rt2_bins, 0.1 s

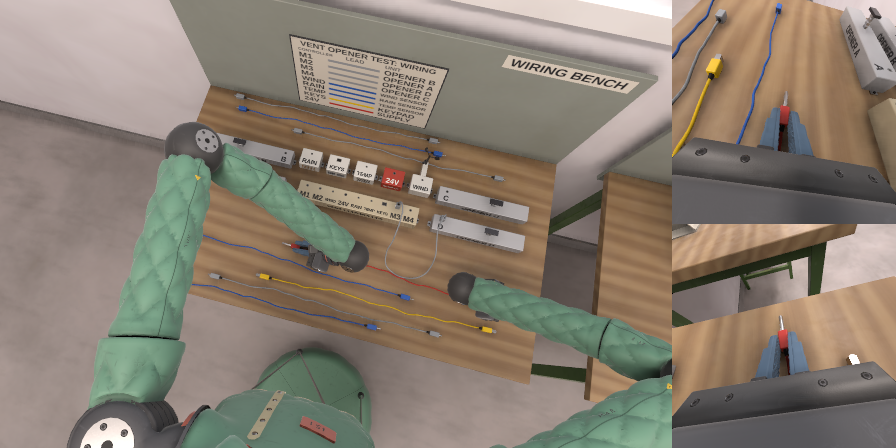R 523 -511 18, -1 -82 -57, -100 1 1, 13. L 551 138 18, 6 82 -57, 100 -7 0, 13. Base. Camera 304 -46 1265, 27 7 -96, 24 -97 0

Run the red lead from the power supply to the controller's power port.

0 129 131 135 130 127 128 255 128 128 133 125 127 128 255 128 128 128
